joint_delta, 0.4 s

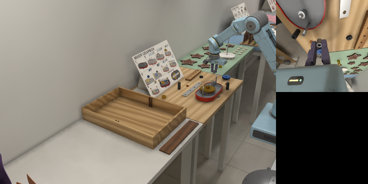R joints -7 30 -24 102 -1 59 50, 549 -87 966, 0 0 -100, 100 1 0, 13. Torso joints 488. Base. Camera -121 1568 1702, 56 -70 -46, -79 -61 -4

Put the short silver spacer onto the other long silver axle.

R398453494560489482602493 B500500500
